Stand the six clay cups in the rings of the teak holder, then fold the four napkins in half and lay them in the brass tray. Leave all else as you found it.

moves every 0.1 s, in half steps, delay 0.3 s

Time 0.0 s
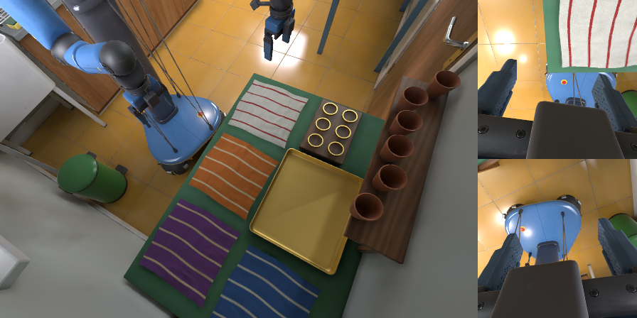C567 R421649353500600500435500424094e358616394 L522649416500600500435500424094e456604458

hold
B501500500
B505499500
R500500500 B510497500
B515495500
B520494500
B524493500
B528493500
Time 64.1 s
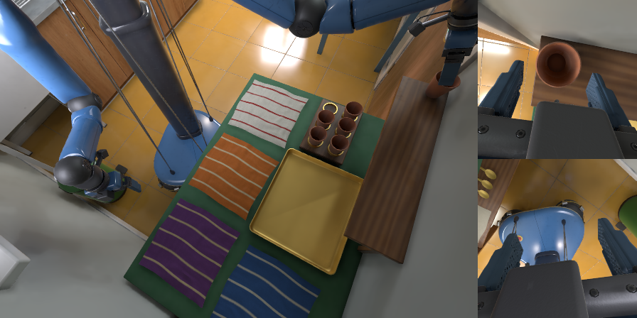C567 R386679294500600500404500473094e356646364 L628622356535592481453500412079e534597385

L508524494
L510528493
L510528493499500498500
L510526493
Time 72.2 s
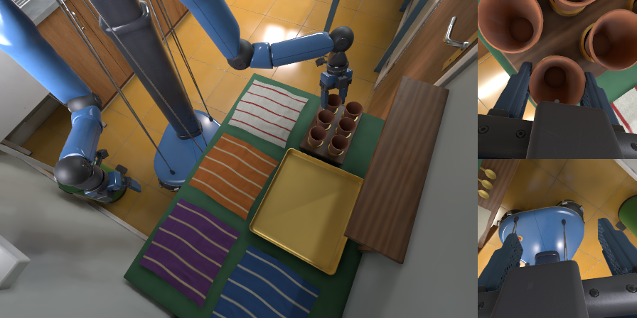C567 R386679294500600500404500473094e356646364 L575683377511592461404500472060e489640403

hold
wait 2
L500490504
L498480510
L495468513
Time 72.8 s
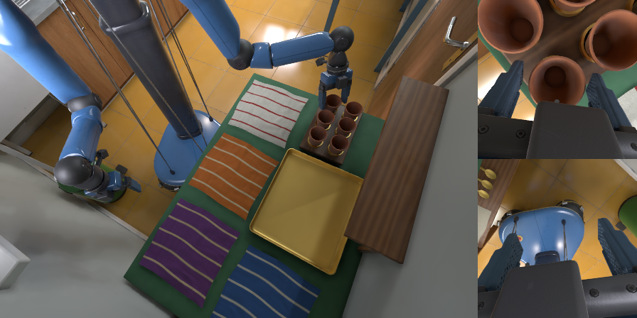C567 R386679294500600500404500473094e356646364 L575683377511592461404500472079e489640403

L492458517
L490454516501502497500
L485456509503506496500
L474466497507514492500
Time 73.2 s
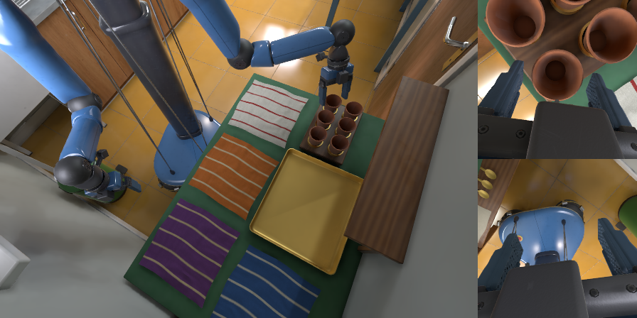C567 R386679294500600500404500473094e356646364 L574678379511592461404500472079e490640403

L466476485510518489500
L459480479512522488500
L458482476513524485500
L457484474513524485500
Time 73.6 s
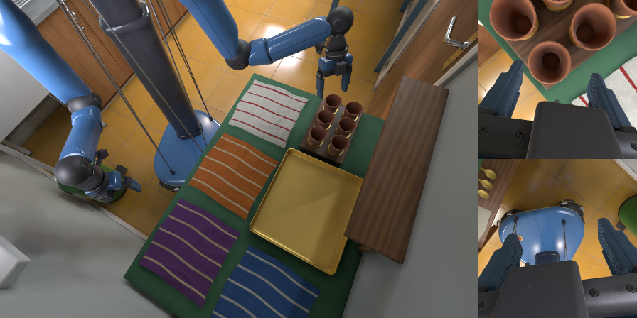C567 R386679294500600500404500473094e356646364 L570669380513592464402506479079e488640404

L457484474513524485500
L457482474513524485500
L459482473513524485500
L459482473513524485500
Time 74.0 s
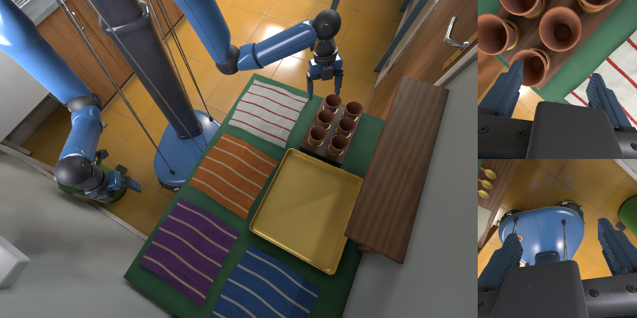C567 R386679294500600500404500473094e356646364 L561665375518594471402518498079e479643401

L457482474513524485500
L459482473513524485500
L461484474512522488500
L466486479510520489500
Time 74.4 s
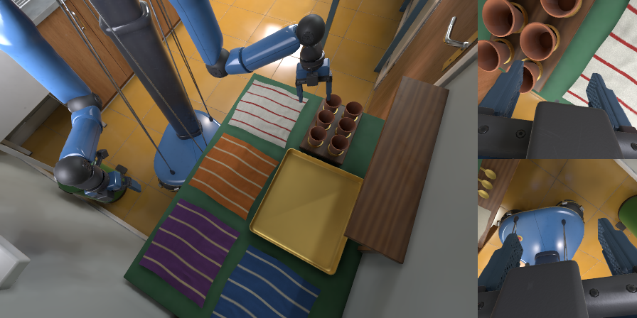C567 R386679294500600500404500473094e356646364 L551661369524594476406529518079e471645400

L470488483508518489500
L475490485507514492500
L481490487506510495500
L487494491505508496500
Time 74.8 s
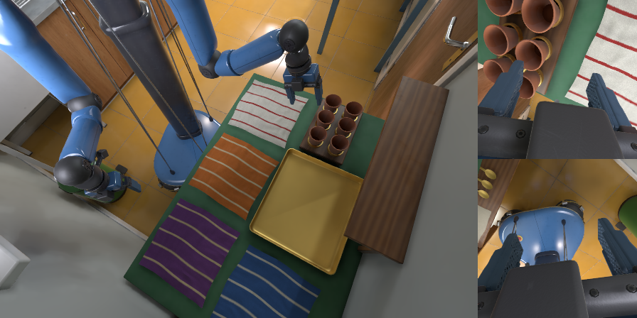C567 R386679294500600500404500473094e356646364 L543658364530593480414536536079e464646401

L493496494
L496498497500502500500
L497500499500502500500
L500500500
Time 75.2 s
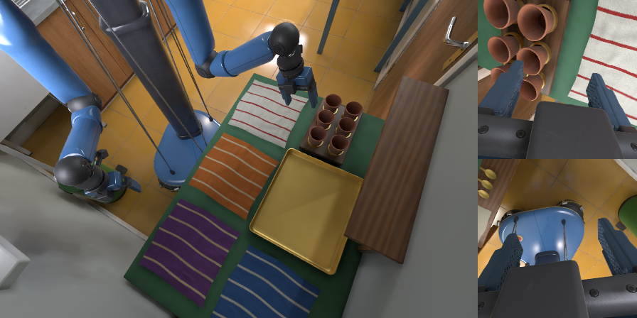C567 R386679294500600500404500473094e356646364 L539656361533593482418538544079e461646402

hold
hold
hold
L499500498 B500499502
L500500496 B501499503
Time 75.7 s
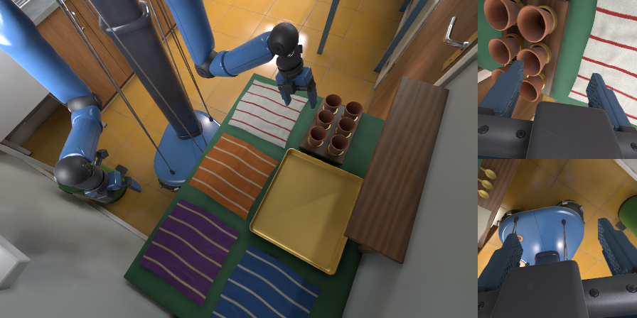C567 R386679294500600500404500473094e356646364 L539656361533593482419538544079e461646402

L499500494500502500500 B501499504
L498500492 B501498505
L499500489500502500500 B501498507
L498498487500504500500 B501497508
L498498487500504500500 B501497508
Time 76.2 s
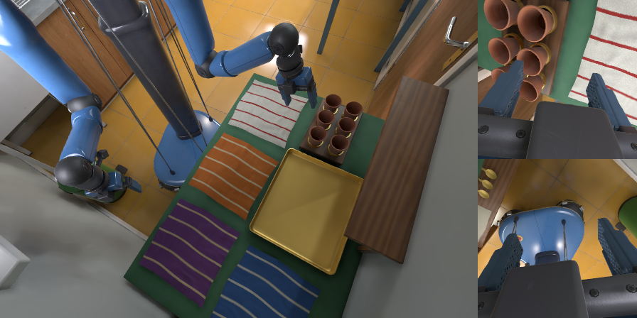C567 R387679294500600500404500472094e356646364 L539656361533593482419538544079e461646401

L498500486500504500500 B502497509
L497500484500504500500 B502497511
L499500483500506500500 B502496512
L500498480500506500500 B502495513
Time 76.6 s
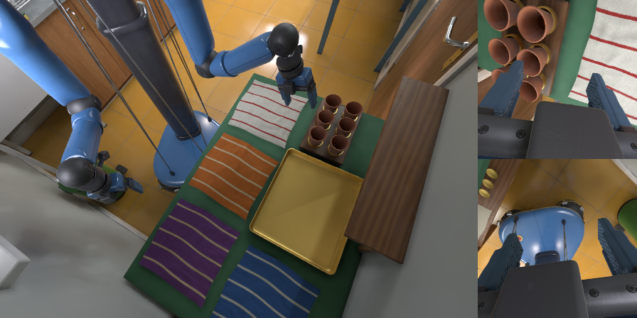C567 R388679293500600500405500470094e356646362 L539656361533593482419537544079e461646402

L499498478500506500500 B502495514
L496500478500506500500 B502495515
L496500478500506500500 B503495516
L498500477500506500500 B503494517
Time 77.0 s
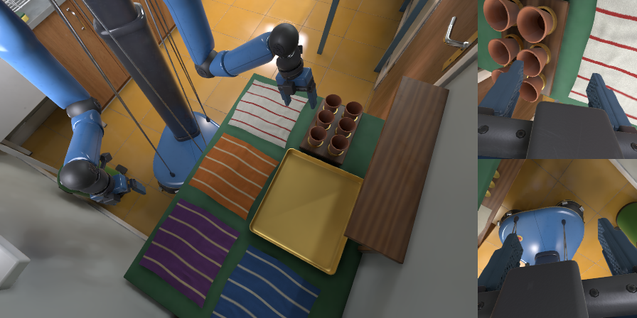C567 R391679291500600500406500467094e357646359 L539656361533593482419537545079e461646402

L499500474500508500500 B503494518
L497498470499508498500 B503494518
L497498470497508499500 B504494519
L497500470498508501500 B503493520
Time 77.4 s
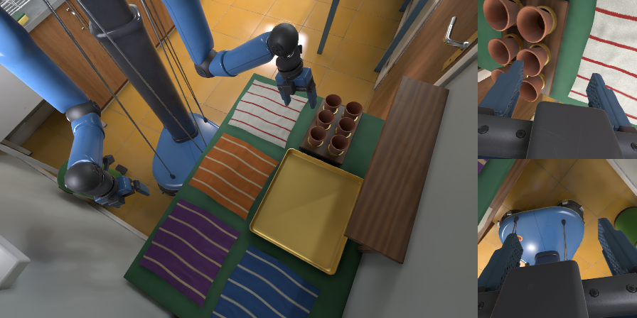C567 R395679289500600500407500462094e357646355 L539656361533593482419537544079e460646402

L497500470500508500500 B503493520
L497500470500508500500 B504493521
L496498469500510500500 B504493522
L497500466500510500500 B504492522
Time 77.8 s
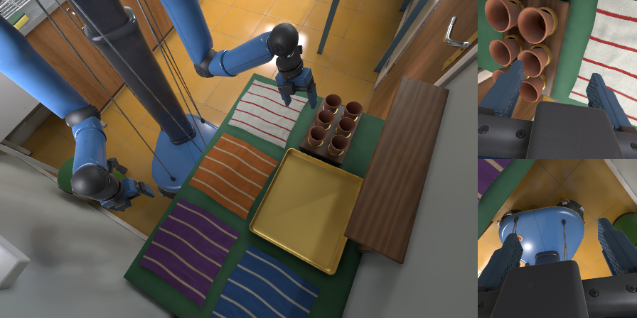C567 R400679287500600500410500457094e358646351 L539656360533593482419538544079e460645402

L496500464500510500500 B504492522
L495498465500508500500 B504492523
L495498465500508500500 B504492524
L495500467500510500500 B504492524
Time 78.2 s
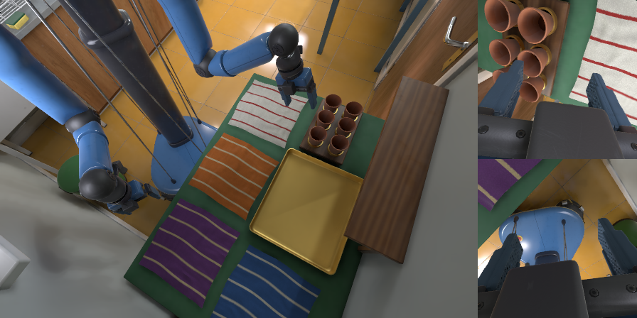C567 R405679285500600500413500451094e359646346 L539656360533593482419538545079e460645401

L497500466498510501500 B504492524
L496500464498510501500 B504492524
L495500462500510500500 B504492525
L495498462500510500500 B504492525
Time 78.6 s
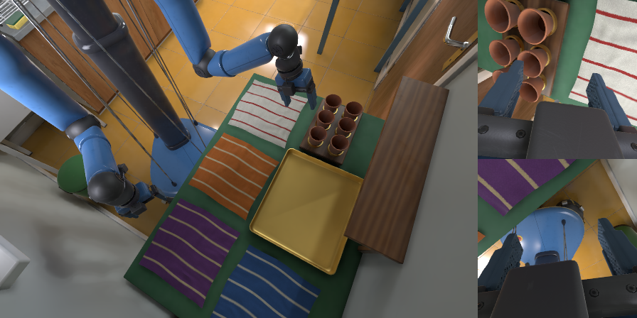C567 R411679283500600500417500445094e361646340 L539656360533593482419538545079e459645401

L496498464500510500500 B504492524
L496500464500510500500 B504491524
L496500464500510500500 B505491525
L495498465500510500500 B505492525
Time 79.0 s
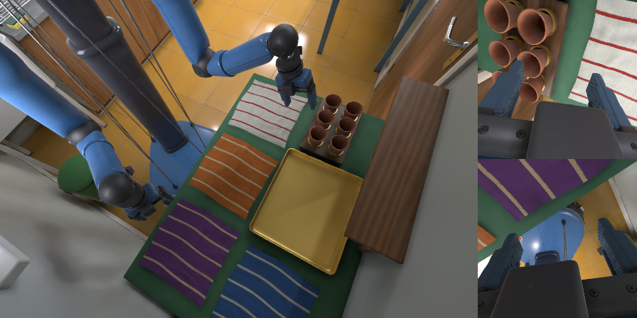C567 R418679282500600500421500438094e364646335 L539656360533593482419538545079e459644401

L496498464500510500500 B504492524
L496500464500510500500 B504492524
L495500467498510501500 B504492523
L495500467497510499500 B504492523
